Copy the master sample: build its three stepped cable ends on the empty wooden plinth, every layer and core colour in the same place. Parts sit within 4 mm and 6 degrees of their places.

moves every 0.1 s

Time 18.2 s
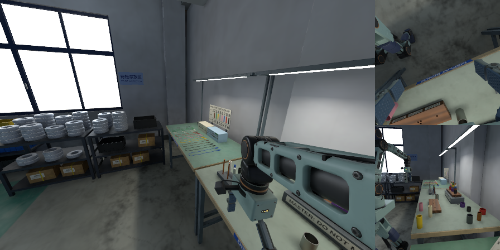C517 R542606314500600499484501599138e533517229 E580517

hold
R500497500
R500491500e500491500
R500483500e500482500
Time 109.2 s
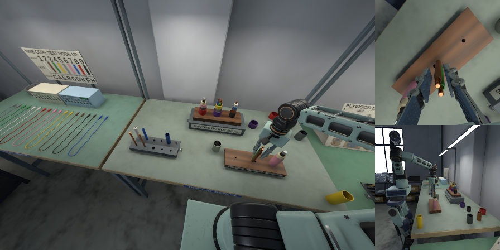C548 R591641329499600499425501566028e616545250 E510548

R500473500
R498464500e492488493
R494463502e492489495
R478472504500496500500e492488505
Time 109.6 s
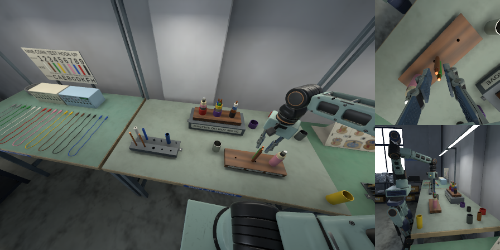C548 R589626330500600499424500565028e612539247 E510548

R459482506500492500500e493489516
R449491508499489500500e494491525
R448496508499488501500e493493530
R447498508500487501500e492493532
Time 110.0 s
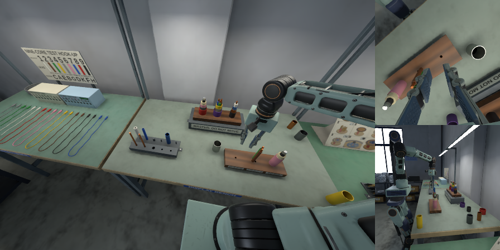C548 R570622333500600498416501553028e609535257 E510548

R447498508500487501500e490494534
R447498508500487501500e488495536
R447498508500487501500e486496537
R448498508500487501500e483496538
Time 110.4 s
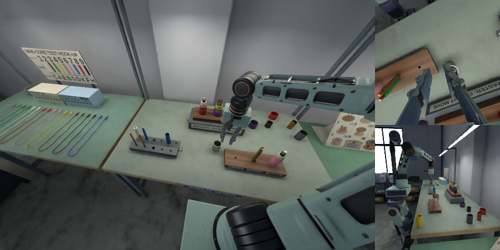C548 R544621337500600498406501533028e603532273 E510548

R448498508500487501500e480496538
R447498508500488501500e477497538
R447498508501488501500e475499538
R447498508501487501500e473500538
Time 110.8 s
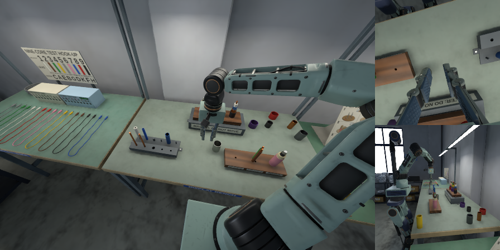C548 R524620340501600498402501517028e593530291 E510548

R447498509500487501500e470501537
R448499509500487501500e468503535
R449498508500487501500e466504532
R448498508501487501500e464506531
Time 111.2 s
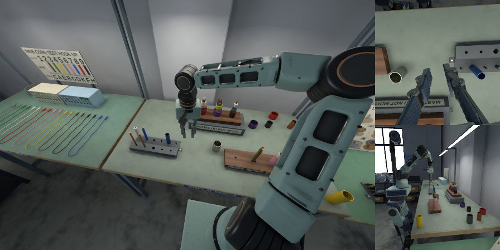C548 R501620344501600498400501498028e577531307 E510548

R447498508501487501500e462508530
R447498508501487501500e461509527
R447498508500487501500e459510524
R447498508500487501500e457511522
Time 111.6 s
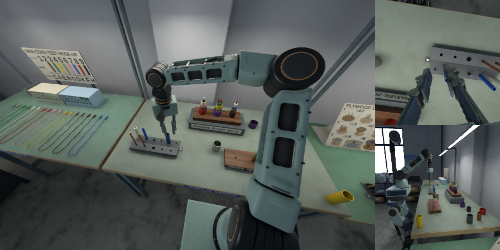C548 R475619348501600498403500475028e559535320 E510548

R447498508501487501500e456512519
R447498508501487501500e455514516
R448498508501488501500e454515513
R448498508501488501500e454515510
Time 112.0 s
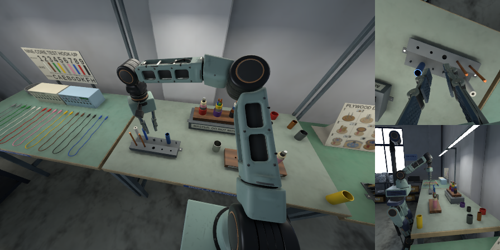C548 R452618352501600498410500457028e538542328 E510548

R451499508501488501500e454515506
R458499506501492501500e461513502
R469499505501496501500
R484499503
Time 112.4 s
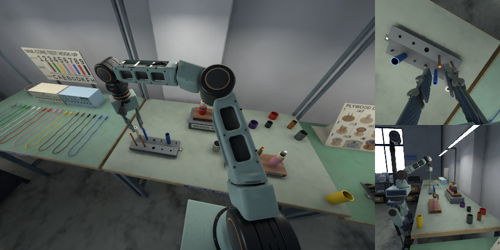C548 R436618355501600498415500448028e520548329 E510548

R496500501
hold
hold
R500510500
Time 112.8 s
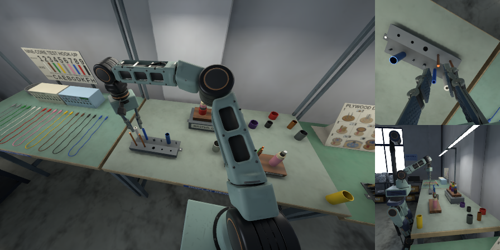C548 R436618355500600499415499448028e519548329 E510548

R500521500
R500526501
R500526500e502512506
R500523500
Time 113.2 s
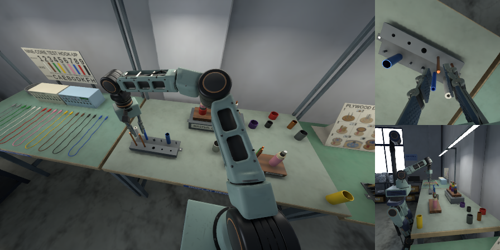C548 R436629355500600499415500448028e520551331 E510548

R500518500
R500513500
R500510500
R500506500
